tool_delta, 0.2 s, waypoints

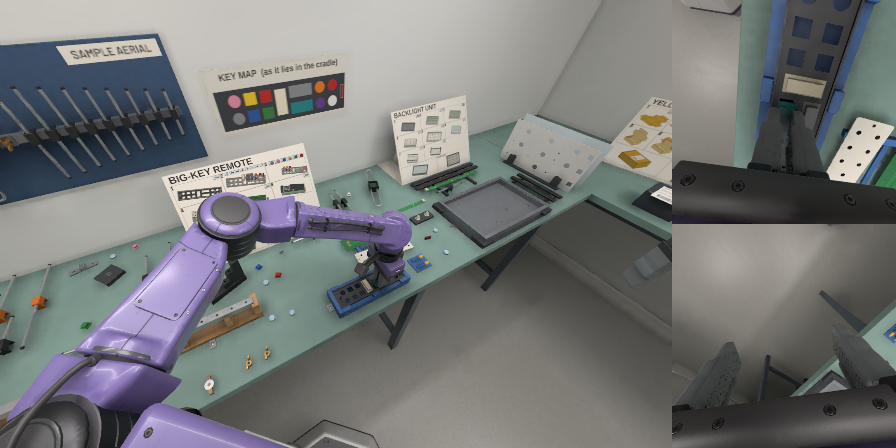R 537 350 207, 0 100 0, -97 0 24, 94. L 126 615 379, 0 100 0, -47 0 88, 11. Base. Head 14 46. Camera 1514, 0 72 70, 100 0 0

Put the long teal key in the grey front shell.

R500500500500500500500 L500500507500499500498 B500500500 E496500
